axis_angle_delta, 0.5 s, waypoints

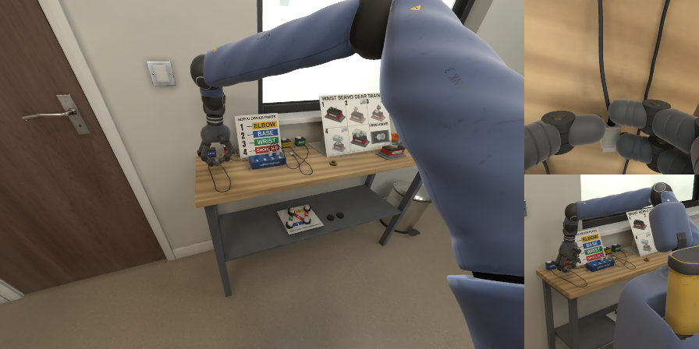R 813 163 37, 9 10 -99, -43 90 5, 5, tips 0 -17 159, 15 7 161, -15 15 161. Base. Head -2 32. Camera 145 -5 396, 84 -3 -54, -4 -100 0

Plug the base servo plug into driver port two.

position: -0.1 -0.2 2.0; rotation: -0.78 0.62 0.10 1.0; gripper: 0.0; thumb: 0.0 0.7 -0.3; index: 0.0 -0.6 -0.3; middle: 0.0 -0.6 -0.3
base: -0.1 0.0 0.0
head: -0.1 0.1
